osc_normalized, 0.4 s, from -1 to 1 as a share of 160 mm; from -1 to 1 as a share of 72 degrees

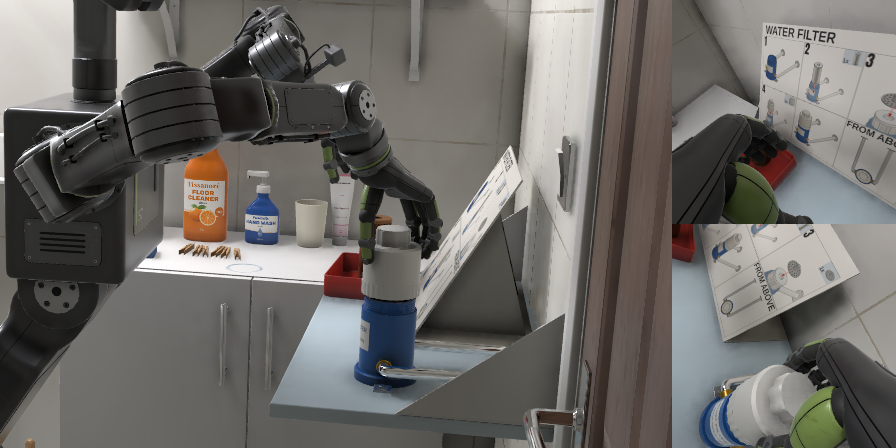R 467 -136 180, 2 -2 -100, 75 67 0, 70, tips 14 6 124, 21 91 125, 5 91 125, -13 85 122, -27 86 109. L 400 143 241, 28 -21 -94, -58 -82 1, 73, tips 15 -3 124, 21 -91 126, 4 -91 126, -13 -91 121, -27 -91 109. Base. Camera 438 -1524 498, -3 98 -20, 100 4 5

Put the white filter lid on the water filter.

[0.001, -0.007, -0.028, 0.000, 0.000, 0.000, -0.15, -0.006, -0.025, 0.013, -0.005, 0.012, 0.007, -0.001, 0.013, 0.006, 0.000, 0.000, 0.000, 0.000, 0.000, 0.000, -0.003, -0.003, 0.000, 0.000, 0.000, 0.000, -0.51, 0.000, 0.000, 0.000, 0.000, 0.000, 0.000, 0.000, 0.000, 0.000, 0.000, 0.000, 0.000, 0.000, 0.000, 0.000, 0.000, 0.000, 0.000]
